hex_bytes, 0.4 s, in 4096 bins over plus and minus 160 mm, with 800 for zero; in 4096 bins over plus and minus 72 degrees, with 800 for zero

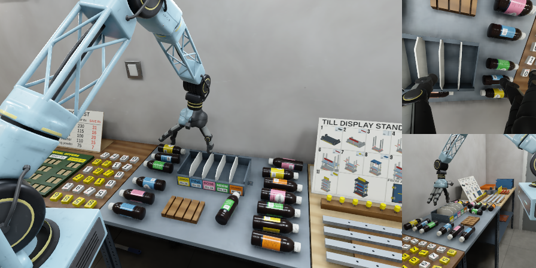R -78 557 962, -16 99 3, -95 -16 27, 142, tips 0 -84 176, 30 125 157, 0 81 178, -30 120 162. Base. Camera 717, -3 47 88, 100 6 0

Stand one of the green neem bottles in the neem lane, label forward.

7D89D985E80783A69A3EC80086E80580080080080074B7FC800800800800800800
